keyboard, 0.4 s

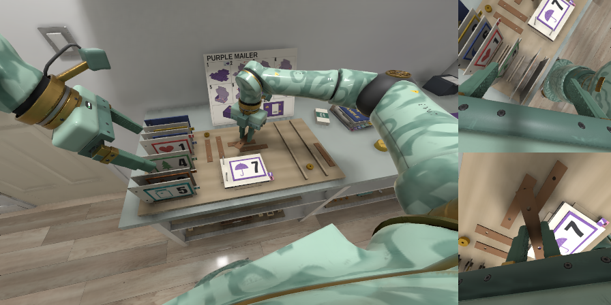R 63 408 403, 0 100 -4, 82 -2 -58, 21. L -183 237 210, 40 88 24, 51 0 -86, 110. Base. Head -21 51. Camera 504, 0 78 63, 100 0 0

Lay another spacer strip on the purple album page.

R> a55 r16 s80 i2 q32 j2 x21
